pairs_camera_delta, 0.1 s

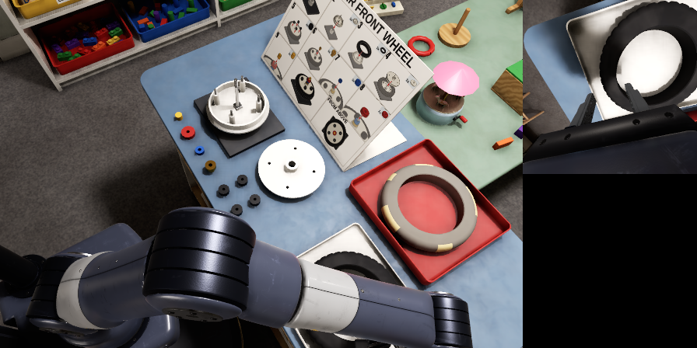R 231 299 717, -1 46 89, -53 -75 39, 56. Base. Camera 843, 0 -47 -88

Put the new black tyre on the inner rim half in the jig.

position x=+0 y=+4 z=+4 rotation rx=-0.2 ry=-0.1 rz=-0.1
